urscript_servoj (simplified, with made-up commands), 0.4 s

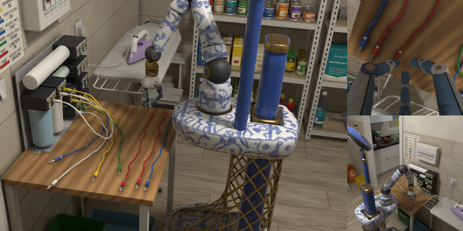R joints 55 31 38 135 126 -26 -159, 372 -130 90, 5 -6 -100, 99 14 4, 24, tips 0 -20 147, 17 10 147, -17 10 147. Torso joints 583. Base. Camera -39 1747 1075, 14 -87 -48, -98 -18 4
servoj([0.9682, 0.5398, 0.6701, 2.3561, 2.1918, -0.4461, -2.7757])
rq_move(212)
set_thumb([0.000, -0.020, 0.147])
set_index([0.017, 0.010, 0.147])
set_middle([-0.017, 0.010, 0.147])
set_torso([0.583])
set_base([0.000, 0.000, 0.0000])

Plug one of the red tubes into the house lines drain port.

servoj([1.0503, 0.5918, 0.6934, 2.3622, 2.2200, -0.4742, -2.7245])
set_index([0.018, 0.011, 0.146])
set_middle([-0.018, 0.010, 0.147])
set_base([0.000, 0.000, 0.0001])
